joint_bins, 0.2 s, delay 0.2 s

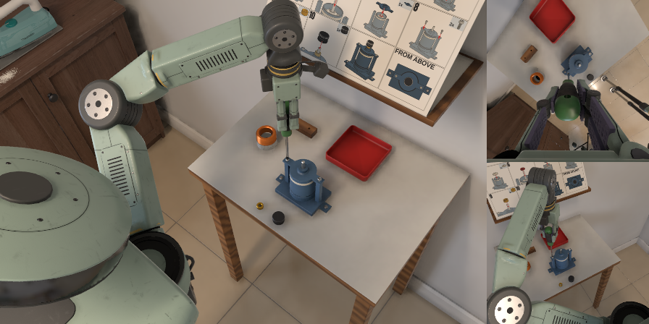R joints -63 119 67 97 59 106 0, 663 48 273, 2 0 -100, -69 -72 -2, 31. Torso joints 598. Base. Camera 140 -396 1064, 38 45 -81, 66 -74 -10

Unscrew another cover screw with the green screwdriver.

128 129 129 128 127 128 39 2 128 128 128 128
